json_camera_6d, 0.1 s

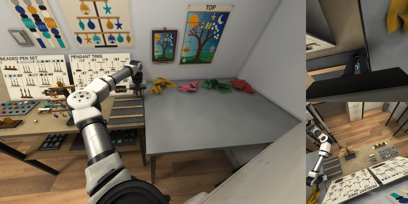R -103 -43 756, 0 76 65, 100 -6 7, 14. Base. Camera 482, 0 -75 -66
{"arm": {"position": [-0.103, -0.043, 0.756], "rotation": [-0.092, -0.649, 0.755, 0.996, -0.056, 0.073], "gripper": 0.014}, "base": [0.000, 0.000, 0.000]}

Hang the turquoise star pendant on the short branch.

{"arm": {"position": [-0.103, -0.048, 0.751], "rotation": [-0.092, -0.649, 0.755, 0.996, -0.057, 0.073], "gripper": 0.000}, "base": [0.000, 0.000, 0.000]}
